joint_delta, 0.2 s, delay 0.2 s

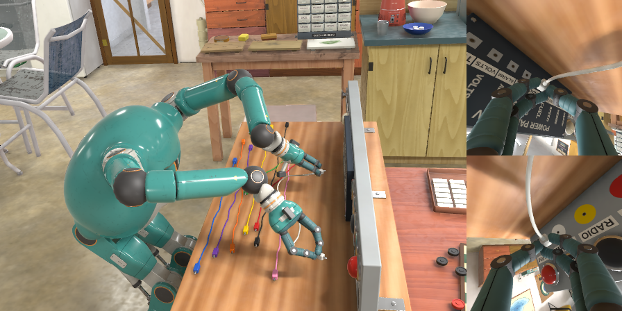R joints 144 89 -112 95 66 -56 3, 700 -427 919, 68 -27 -68, 60 74 31, 0, tips 0 -10 144, 12 13 147, -12 1 143. L joints 150 23 -108 72 80 -86 41, 660 -17 915, 63 38 -68, -69 67 -27, 0, tips 0 10 144, 12 -13 147, -12 -1 143. Torso joints 299. Base. Camera 800 -1381 1717, -25 84 -47, 97 24 -8

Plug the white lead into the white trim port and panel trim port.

R443518514403665673182500t500506497i500488495m500500500 L479450519437466615376499t500494497i500514494m500500500
